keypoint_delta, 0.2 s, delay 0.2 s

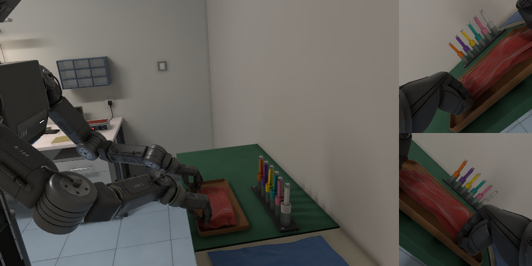R -19 540 744, 25 97 4, 96 -26 14, 0, tips 13 26 102, 17 34 102, 3 36 104, -10 39 103, -23 40 92. L -50 539 931, 25 97 4, -96 25 -15, 0, tips 14 -35 103, 17 -47 106, 4 -45 106, -11 -39 102, -23 -42 92. Base. Camera 564, -2 32 95, 100 7 0

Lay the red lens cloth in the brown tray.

R500499500491502498500501499t501505499i499497499m501497498r500501500l500500500 L499499499496501501497501501t501489495i500509497m501504497r500500500l500500500 B500500500
